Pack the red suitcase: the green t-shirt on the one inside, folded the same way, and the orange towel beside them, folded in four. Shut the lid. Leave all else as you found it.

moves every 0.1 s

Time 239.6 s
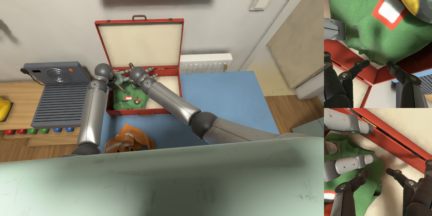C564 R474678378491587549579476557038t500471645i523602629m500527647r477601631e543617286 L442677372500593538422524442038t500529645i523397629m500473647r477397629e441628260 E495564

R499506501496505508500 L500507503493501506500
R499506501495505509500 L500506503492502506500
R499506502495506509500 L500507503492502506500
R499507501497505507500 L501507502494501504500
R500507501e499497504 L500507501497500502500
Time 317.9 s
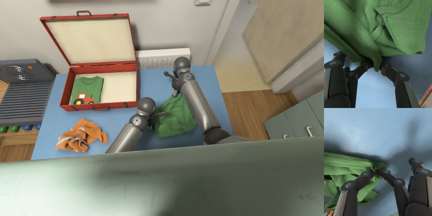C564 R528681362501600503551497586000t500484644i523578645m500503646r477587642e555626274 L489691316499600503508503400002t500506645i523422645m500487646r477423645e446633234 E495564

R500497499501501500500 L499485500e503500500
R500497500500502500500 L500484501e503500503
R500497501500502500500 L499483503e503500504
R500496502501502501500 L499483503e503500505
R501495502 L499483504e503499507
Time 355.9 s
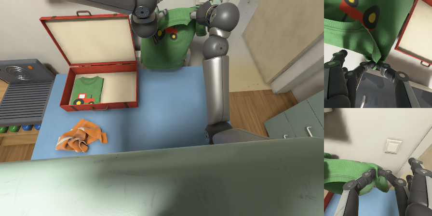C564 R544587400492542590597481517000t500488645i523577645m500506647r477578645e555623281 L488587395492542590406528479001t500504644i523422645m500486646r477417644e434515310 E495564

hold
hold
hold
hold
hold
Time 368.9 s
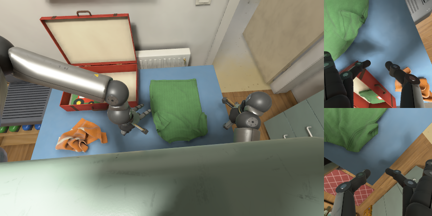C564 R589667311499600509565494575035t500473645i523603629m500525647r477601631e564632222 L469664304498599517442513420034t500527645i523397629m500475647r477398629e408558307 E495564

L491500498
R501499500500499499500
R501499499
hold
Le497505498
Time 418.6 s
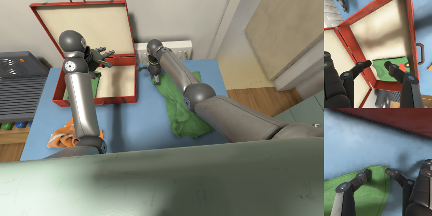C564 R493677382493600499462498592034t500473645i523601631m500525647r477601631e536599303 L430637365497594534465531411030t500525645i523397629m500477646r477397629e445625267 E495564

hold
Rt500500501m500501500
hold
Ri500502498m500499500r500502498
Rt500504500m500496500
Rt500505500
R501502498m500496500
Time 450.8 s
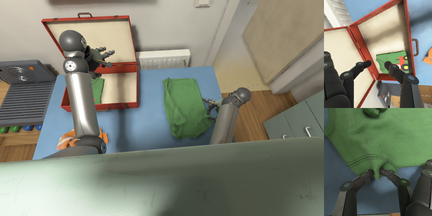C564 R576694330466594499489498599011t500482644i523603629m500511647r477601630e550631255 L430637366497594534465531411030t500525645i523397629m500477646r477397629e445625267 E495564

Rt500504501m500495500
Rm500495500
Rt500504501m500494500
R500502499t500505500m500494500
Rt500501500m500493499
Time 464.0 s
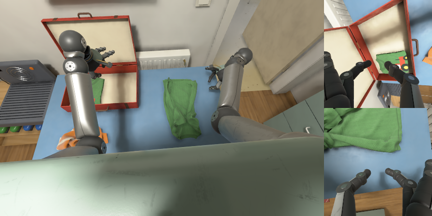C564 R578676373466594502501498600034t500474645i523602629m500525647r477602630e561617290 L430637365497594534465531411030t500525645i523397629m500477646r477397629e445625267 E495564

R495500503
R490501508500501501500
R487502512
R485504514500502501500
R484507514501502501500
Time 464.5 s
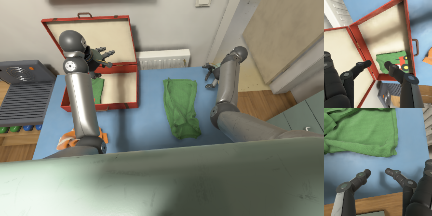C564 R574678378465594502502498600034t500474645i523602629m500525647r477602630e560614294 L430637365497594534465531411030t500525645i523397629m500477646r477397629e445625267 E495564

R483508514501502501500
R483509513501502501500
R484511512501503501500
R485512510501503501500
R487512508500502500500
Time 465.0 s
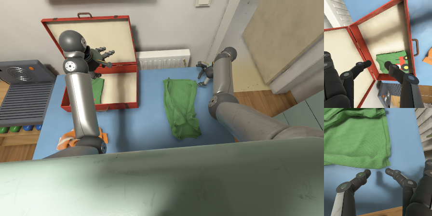C564 R564684386463593505507497600034t500474645i523602629m500525647r477602630e557608300 L430637365497594534465531411030t500525645i523397629m500477646r477397629e445625267 E495564

R489512506500502500500
R492509504501502500500
R495505501
hold
R500499499
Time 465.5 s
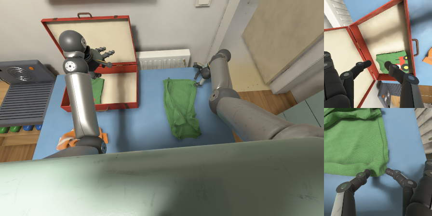C564 R561689388463593506510497599034t500474645i523602629m500525647r477602630e558606303 L430637365497594534465531411030t500525645i523397629m500477646r477397629e445625267 E495564

hold
hold
R501502498
R501505498
R501508497
R501509497
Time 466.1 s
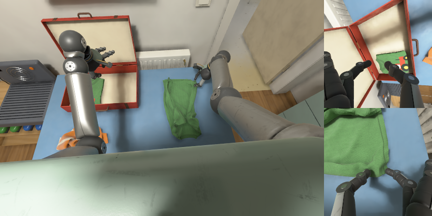C564 R561691388463593506510497599034t500474645i523602629m500525647r477602630e559605303 L430637365497594534465531411030t500525645i523397629m500477646r477397629e445625267 E495564

R501509497
R500507497
R500504498
R500501498
hold
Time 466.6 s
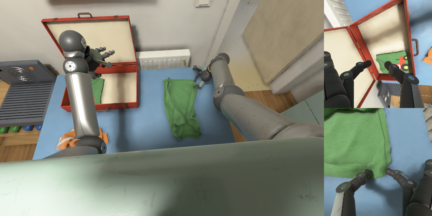C564 R561695388463593506510497599034t500474645i523602629m500525647r477602630e561604305 L430637366497594534465531411030t500525645i523397629m500477646r477397629e445625267 E495564

hold
Rt500501500m500498500r500501499
Rt500505500m500495500
hold
Rm500495500
Rt500505500m500495500
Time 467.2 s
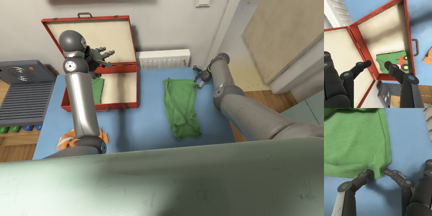C564 R561695388463593506510497599025t500477645i523602629m500520647r477601631e561604305 L430637366497594534465531411030t500525645i523397629m500477646r477397629e445625267 E495564

Rm500495500
Rt500505500m500495500
Rm500495500
Rt500504500m500495500
Rt500504500m500495500
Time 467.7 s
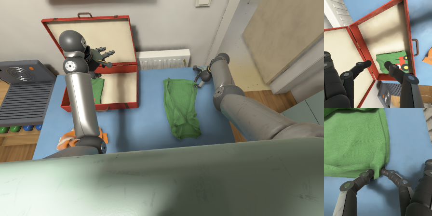C564 R561695388463593506510497599013t500482645i523602629m500513647r477601631e561604305 L430637366497594534465531411030t500525645i523397629m500477646r477397629e445625267 E495564

Rt500504500m500495500
Rt500504500m500495500
Rt500504500m500495500
Rt500504500m500495500
Rt500504500m500495500
Rt500505500m500494500
Rt500501500m500493499
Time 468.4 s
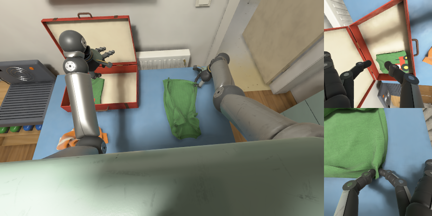C564 R562694388463593506510497599003t500486646i523602629m500507648r477601631e561604305 L430637366497594534465531411030t500525645i523397629m500477646r477397629e445625267 E495564

Rt500504499m500493497
Rt500510496i500496503m500485493r500499501
Rt500515493i500494505m500478488r500496504
Rt500517493i500494505m500477487r500493506
Rt500516493i500494505r500492506
Ri500494505r500494505
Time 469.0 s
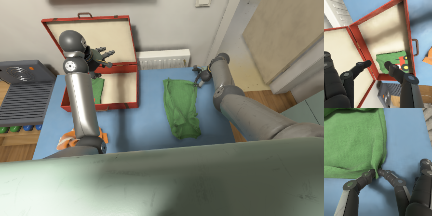C564 R561694388463593506510497599001t500486645i523595635m500505647r477594637e561604305 L430637366497594534465531411030t500525645i523397629m500477646r477397629e445625267 E495564

Ri500493505r500494504
Ri500493504r500494504
Ri500493504
Ri500493504r500496503
R499501498500500499500i500493504
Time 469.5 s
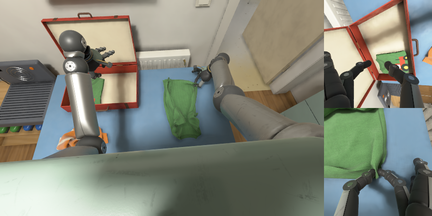C564 R561694388463593506510497599001t500486645i523586641m500505647r477587641e561604305 L430637366497594534465531411030t500525645i523397629m500477646r477397629e445625267 E495564

R500498498500499497500i500493503r500499501e498497503
R499494498500498494500i500495502r500502499
R498490499500497492500i500496502
R498487499499496491500
R498486499499496490500
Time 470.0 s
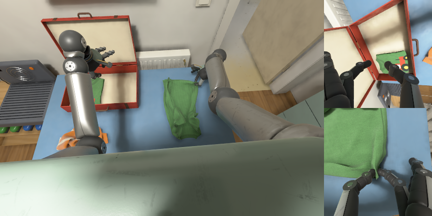C564 R561690388475597504504497600001t500486645i523578645m500505647r477587641e557605303 L430637365497594534465531411030t500525645i523397629m500477646r477397629e445625267 E495564

R497486499500496489500
R496487499500495488500
R496487499499495487500
R496488500499495487500
R495490500500494487500
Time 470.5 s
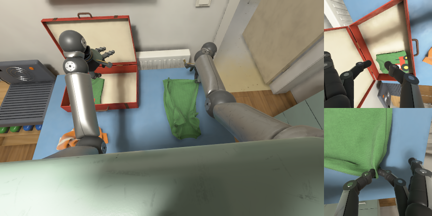C564 R559684388497600502495498600001t500486645i523577645m500505647r477587641e554607301 L430637365497594534465531411030t500525645i523397629m500477646r477397629e445625267 E495564

R494492500500494486500
R494494500499494485500
R494496500501493485500
R493498499503493486500
R491500498504492486500
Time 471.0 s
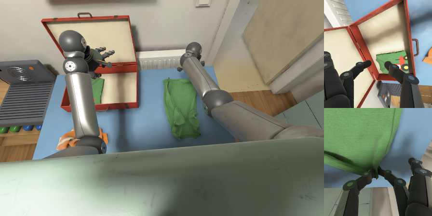C564 R556683389522598505483499599001t500486645i523577645m500505647r477587641e552607301 L431637365497594534465531411030t500525645i523397629m500477646r477397629e445625266 E495564

R489499499504492486500
R488499499503492486500
R487499499503492487500
R486499499504492487500
R486500499504493487500
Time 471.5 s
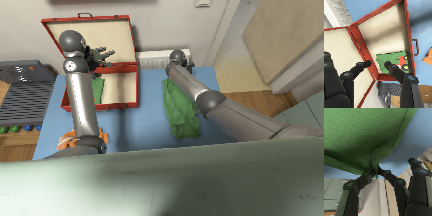C564 R549683389546587517467499594001t500487645i523577645m500505647r477587641e547606301 L431637365497594534465531411030t500525645i523397629m500477646r477397629e445625267 E495564

R486499499504493488500
R485500499503492489500
R485504499504492491500
R484507499504492492500
R484511498503492494500
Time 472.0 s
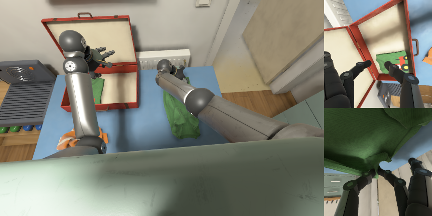C564 R541685390558576530454500589001t500487645i523577645m500505647r477587641e537603300 L431637365497594534465531411030t500525645i523397629m500477646r477397629e445625267 E495564

R485511499503493495500e483490501
R488511499502496497500e488490503
R489510500501498499500e494490506
R493508499501499500500e501492507
R499503497500500500500
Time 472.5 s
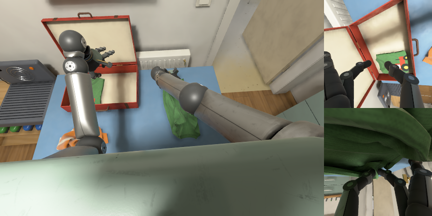C564 R535691390560571536449500586001t500487645i523577645m500505647r477587641e531598302 L431637365497594534465531411030t500525645i523397629m500477646r477397629e445625267 E495564

hold
hold
hold
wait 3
Rt500512494i500504498m500482490r500504497
R501498497t500502498i500514492m500498496r500508494
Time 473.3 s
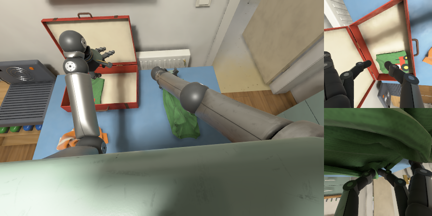C564 R535692390560572535449500586001t500487645i523579645m500505647r477588641e532597302 L431637365497594534465531411030t500525645i523397629m500477646r477397629e445625267 E495564

Rt500493499i500517490m500512499r500514489
Rt500491500i500520487m500516500
Rt500489501i500514489m500516501
Rt500494501m500508501r500507494
Rr500504496
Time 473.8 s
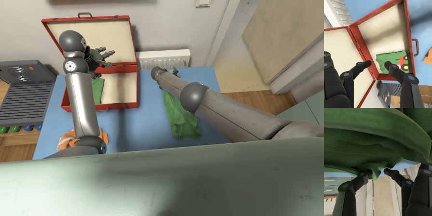C564 R535692390560572535449500586027t500477645i523599632m500521647r477599632e532597302 L431637365497594534465531411030t500525645i523397629m500477646r477397629e445625267 E495564

Ri500504496r500504496
Ri500504496r500504496
Rr500504496
hold
hold
Ri500504496
hold
hold
Ri500504496r500504496
hold
hold
hold
Ri500504496r500504496
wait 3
Ri500504496r500504496
hold
hold
R496491496499500501500t500498500m500502500e517514496
R492483494498502503500t500494500i500504496m500505500r500504496e531521495
R494481491498503505500e531518496
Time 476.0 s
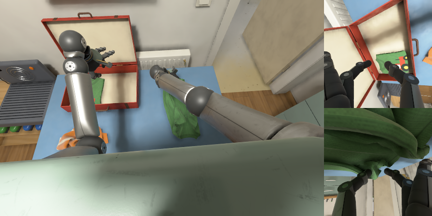C564 R533690390559573534449501586028t500476645i523597634m500522647r477598633e539603301 L431637365497594534465531411030t500525645i523397629m500477646r477397629e445625267 E495564

R496481492498504506500
R499483491498506507500
R502484491498507507500i500504497r500504496
R506486491497508508500
R509485492497509509500
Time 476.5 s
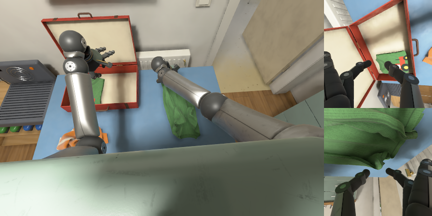C564 R532680385551582524459498591038t500471645i523598633m500526647r477597634e551608299 L431637365497594534465531411030t500525645i523397629m500477646r477397629e445625267 E495564

R512485491498510510500i500504496
R514486491498511510500
R517487490497511511500i500504497r500504496
R518487490497511511500i500503498
R520489489497511511500i500504497
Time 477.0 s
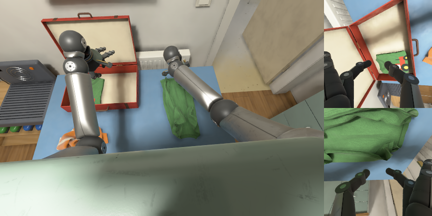C564 R539673380537592512479496598038t500471645i523601630m500526647r477597634e561613295 L430637365497594534465531411030t500525645i523397629m500477646r477397629e445625267 E495564

R521491488497511511500i500501499
R522493487497511512500r500504497
R521495486497512512500
R521497483499513510500
R521498480502514508500r500504496
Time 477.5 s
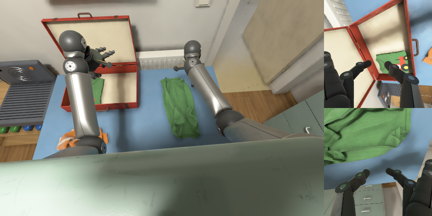C564 R550670373517598502501498600038t500471645i523602629m500526647r477599632e566619287 L430637365497594534465531411030t500525645i523397629m500477646r477397629e445625267 E495564

R521499477503514507500
R521499475504515506500r500504497
R521500473505514506500r500502498
R522500472504514506500r500504497
R522500470504514506500
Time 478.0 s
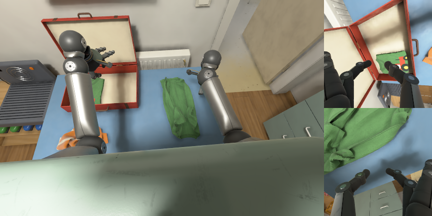C564 R562670360505600506528492596038t500471645i523602629m500526647r477602630e573627271 L430637366497594534465531411030t500525645i523397629m500477646r477397629e445625267 E495564

R521500470504513506500r500501499
R520501470504512505500
R520501470503511505500r500501499
R519501471503511504500
R518501472503511504500
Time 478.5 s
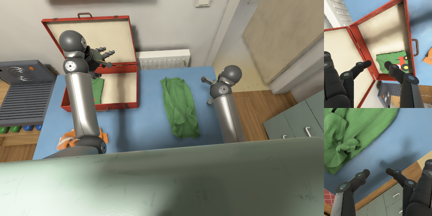C564 R573671344497599513550490586038t500471645i523602629m500526647r477601631e573632252 L430637366497594534465531411030t500525645i523397629m500477646r477397629e445625267 E495564

R516501473503509504500
R515501475503508504500
R514501477502508503500e493501481
R512500480501507502500
R508500488501504501500
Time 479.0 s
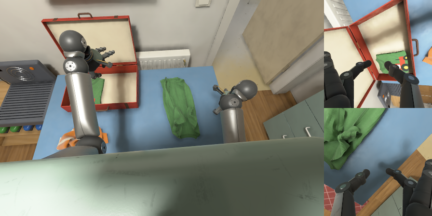C564 R581671332493598519564490576038t500471645i523602629m500526647r477601631e568633239 L430637366497594534465531411030t500525645i523397629m500477646r477397629e445625267 E495564

hold
hold
hold
hold
R499499499
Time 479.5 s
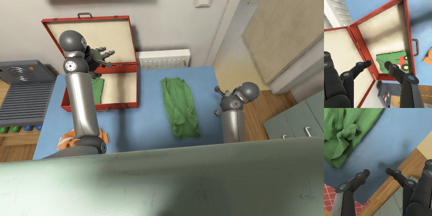C564 R582671331493598520565490576038t500471645i523602629m500526647r477601631e568633238 L430637366497594534465531411030t500525645i523397629m500477646r477397629e445625267 E495564

hold
hold
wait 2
L501498501501500500500
L503497503502499500500
L506495505503498501500
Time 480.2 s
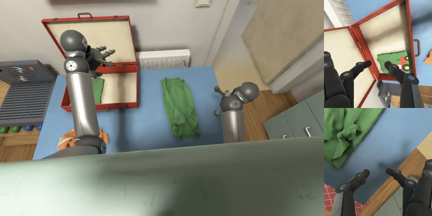C564 R581671331493598519564490576038t500471645i523602629m500526647r477601631e568633238 L431636367497593535466532412030t500525645i523397629m500477646r477397629e445625267 E495564

L509493508504498502500
L512492511506497501500e498499504
L515491513507497500500e500498504
L520489515508497500500e498498504
L524488515509496500500e496497505
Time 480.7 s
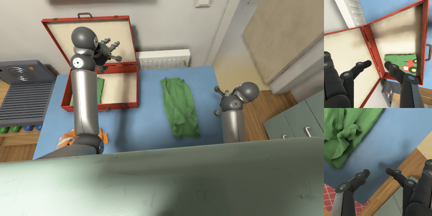C564 R581671331493598520564490576038t500471645i523602629m500526647r477601631e568633238 L440632374493589546470542414030t500525645i523397629m500477646r477397629e443624269 E495564

L529488515510496499500e496498504
L534488514511497497500e495498504
L539489513511498495500e495498504
L543490510511499493500e495497504
L547493506510500491500e495497504
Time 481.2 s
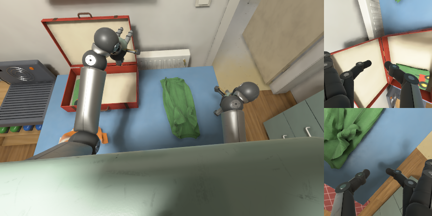C564 R581671331493598519564490576038t500471645i523602629m500526647r477601631e568633238 L460626382497578562478560423030t500525645i523397629m500477646r477397629e439623271 E495564

L552496501509501489500e495497504
L554500496507502488500e494497504
L555504490504503487500e494497504
L556509484501503486500e495497504
L555514478499504485500e494497503
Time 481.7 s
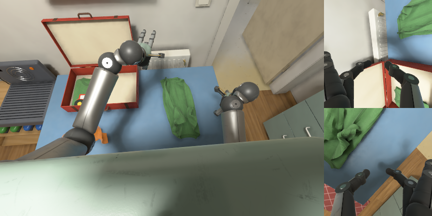C564 R581671331493598519564490576038t500471645i523602629m500526647r477601631e568633238 L491628378516572568490570429030t500525645i523397629m500477646r477397629e435621273 E495564

L552518471496504485500e494498503
L548522465492504485500e495497503
L543526460489504486500e495497503
L537529455487504488500e494497503
L530531452485503490500e493497503
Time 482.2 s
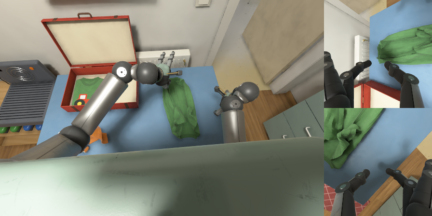C564 R581671331493598519565490576038t500471645i523602629m500526647r477601631e568633238 L515642357538576553501557418030t500525645i523397629m500477646r477397629e431620274 E495564

L524531451483501492500e494496503
L517531451482500494500e495496504
L510530452482500496500e494497503
L505528453482499497500e494497503
R499499500 L501525457483498499500e495497503
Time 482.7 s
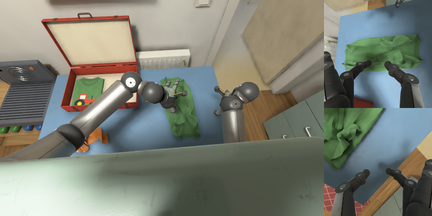C564 R581671331493598519564490576038t500471645i523602629m500526647r477601631e568633238 L522659331545585527505528404030t500525645i523397629m500477646r477397629e427618275 E495564

L497522461485498501500e496497503
L495519464486498502500e497497503
L494516469488498502500e497498502
L494513475490498502500e498498502
L495510480492499502500e498498502
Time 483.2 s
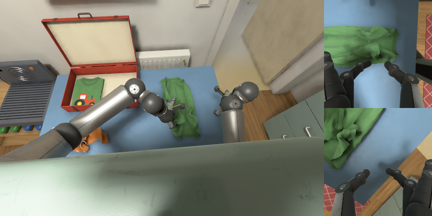C564 R581671332493598519564490576038t500471645i523602629m500526647r477601631e568633239 L520668315542590511509508401030t500525645i523397629m500477646r477397629e425617276 E495564

L496506486495499501500e499499502
L497503492497499501500e500499501
L499501497
hold
hold
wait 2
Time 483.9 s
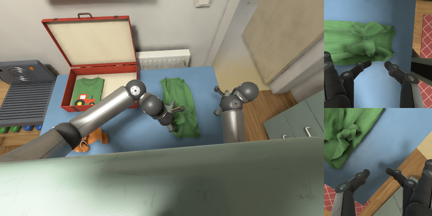C564 R581672332493598519564490576038t500471645i523602629m500526647r477601631e567633239 L519671311540591506510502401030t500525645i523397629m500477646r477397629e425617276 E495564

Re506500503
Re511500504
R500499498500499501500t500499500m500502500 Lt500502500m500498500
R500499495500496501500 L500501498t500505500m500495500e498498503
R499500493500493502500 L500503498e496496504
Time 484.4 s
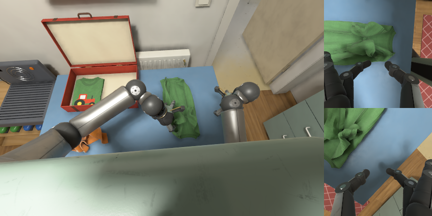C564 R581671331491598519563490577039t500471645i523602629m500528647r477601631e569633239 L519671311540591506510502401033t500526645i523397629m500475647r477397629e424617276 E495564

R497500491501490502500 L500505499e496495504
R496501491501489503500 L500506498e497497503
R495502489500488503500 L500506498
R494503489500487503500 L501507498
R492504488501486503500 L501507498500501500500
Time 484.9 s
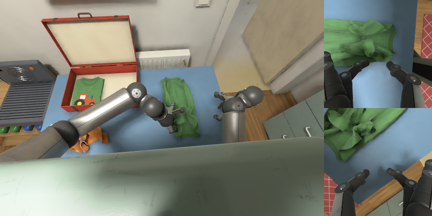C564 R579672326482597517545492589040t500470645i523602629m500528647r477601631e561633237 L520674311540591506510503401040t500529645i523397629m500472647r477397629e423616277 E495564

R490505487501485504500 L501508497
R488506486501484504500 L501508498
R487507487501484504500 L501508498
R486507487500484504500 L501508498
R485508487500484504500e495499497 L501509497
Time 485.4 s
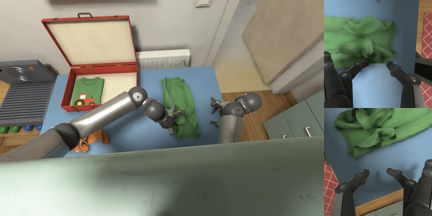C564 R573676319471595512518493598040t500470645i523602629m500528647r477601631e552632236 L520679310540591506509502400040t500529645i523397629m500472647r477397629e424617275 E495564

R485508487501484504500e497499497 L502509498
R485508488500484504500e498499497 L502508498
R483509489499485503500e499500498 L501507498
R481510490498487503500e499500498 L501507498
R480510490497489503500e500500499 L501506498
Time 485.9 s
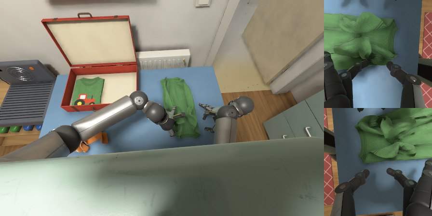C564 R563681313463593501490495599040t500470645i523602629m500528647r477601631e551632234 L521684309540591506509502400040t500529645i523397629m500472647r477397629e424618274 E495564

R481510491498490503500e501500499 L501505498
R483509493498491502500e502500500 L501504499
R487507494498493501500e500500501 L501503499
R492503496499496501500e499500501
Re500500501
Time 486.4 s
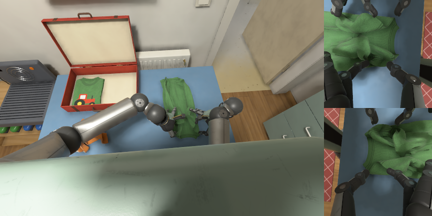C564 R555686310460591492476498597040t500470645i523602629m500528647r477601631e551632233 L522686309540591506509502400040t500529645i523397629m500472647r477397629e425619273 E495564

L500499499
hold
R500500500
hold
hold
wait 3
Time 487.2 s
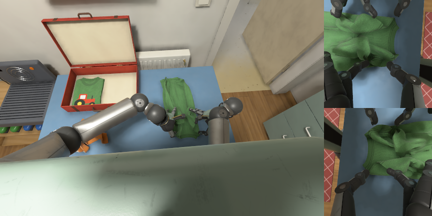C564 R555686310460591492476498597040t500470645i523602629m500528647r477601631e551632233 L522686309540591506509502400040t500529645i523397629m500472647r477397629e424619273 E495564

Re505501501
Re511502501
Re513502502
R500502499 L500502499
R500505500501500500500 L500505499
